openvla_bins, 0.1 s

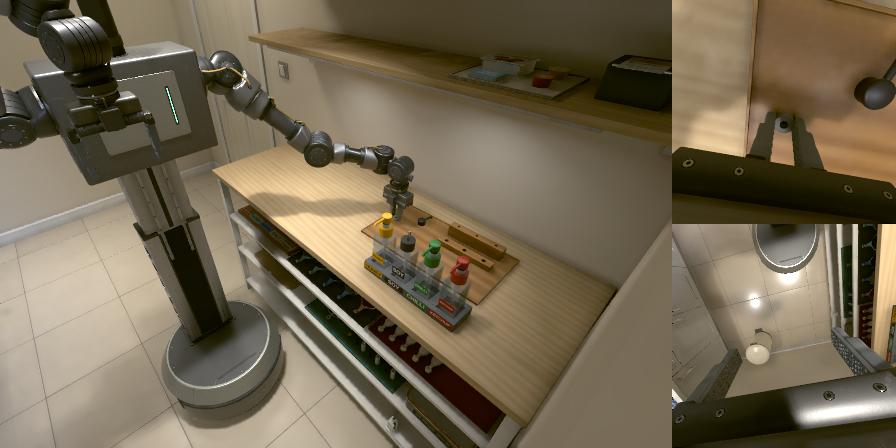R -412 -124 680, 2 79 61, 75 -42 51, 110. L 231 -30 1334, 2 79 61, 64 46 -62, 21. Base. Camera 819, -2 -79 -61

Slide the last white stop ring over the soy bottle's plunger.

128 128 128 128 128 128 255 128 122 122 128 131 129 36 128 128 128
